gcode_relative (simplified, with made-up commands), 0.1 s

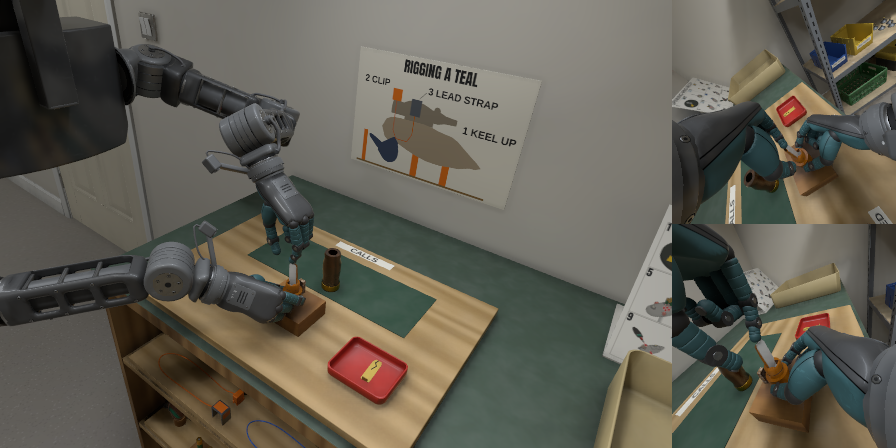R 636 90 67, -1 81 -58, 100 1 0, 14, tips 18 27 124, 19 67 125, 6 45 62, -10 43 56. L 618 97 152, 1 0 -100, -100 4 -1, 14, tips 15 -26 124, 15 -65 125, 6 -44 74, -10 -40 66. Camera 1061 -398 614, -48 71 -51, 80 60 7

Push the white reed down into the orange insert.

T1 G91 G1 X0.0 Y0.0 Z0.0 A0.0 B0.0 C0.0 S0.0
T2 G91 G1 X-0.5 Y-0.2 Z-2.9 A0.0 B0.2 C0.0 S15.0
T2 M100 (index) -0.5 -1.0 0.3
